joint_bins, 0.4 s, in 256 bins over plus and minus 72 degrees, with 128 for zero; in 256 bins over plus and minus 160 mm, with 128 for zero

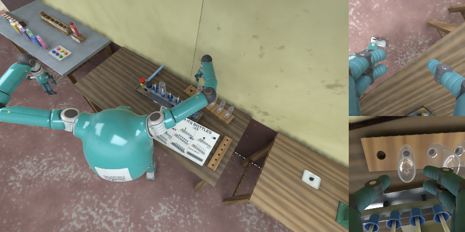R joints 87 86 -78 70 -78 86 -45, 498 -527 185, 0 -1 -100, -66 -75 1, 45, tips 0 -31 146, 12 30 146, -12 31 147. L joints 87 122 -61 114 -64 97 32, 298 470 315, 0 0 -100, 97 24 0, 56, tips 0 37 145, 12 -36 147, -12 -36 147. Torso joints 469. Base. Camera -375 -317 1219, 48 -1 -88, 3 -100 3

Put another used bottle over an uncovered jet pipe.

121 127 127 130 128 119 129 71 128 132 128 128 124 128 128 123 128 128 128 128 128 128 128 128 114 128 128 128 128 128 128 128 128 128 128 128 128 128
